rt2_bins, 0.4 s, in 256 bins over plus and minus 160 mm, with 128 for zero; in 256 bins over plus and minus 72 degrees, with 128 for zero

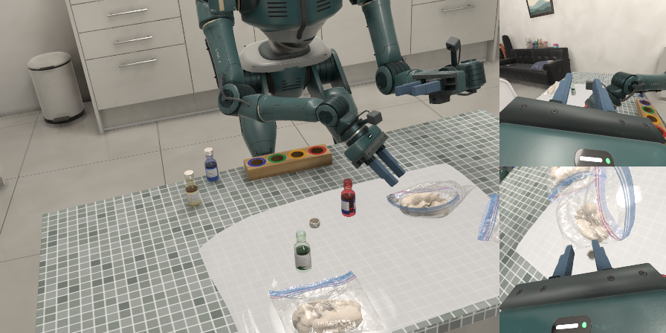R 589 84 60, 50 53 -68, 72 -69 -1, 35. L 559 125 252, 38 -92 12, -88 -40 -26, 39. Base. Camera 1654 -372 745, -87 10 -48, 18 98 -11

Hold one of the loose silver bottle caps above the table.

0 129 128 126 128 128 128 175 128 128 127 128 128 128 165 128 128 128
